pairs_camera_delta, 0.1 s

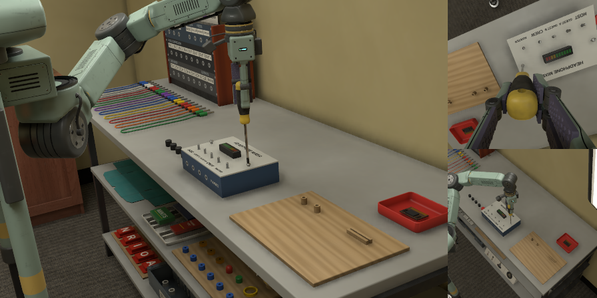R 47 -119 1329, 8 94 34, -10 -33 94, 31. Base. Camera 576, -8 -94 -34

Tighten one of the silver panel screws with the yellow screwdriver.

position x=+1 y=-1 z=+0 rotation rx=-2.3 ry=-26.2 rz=-9.5 grip=-11
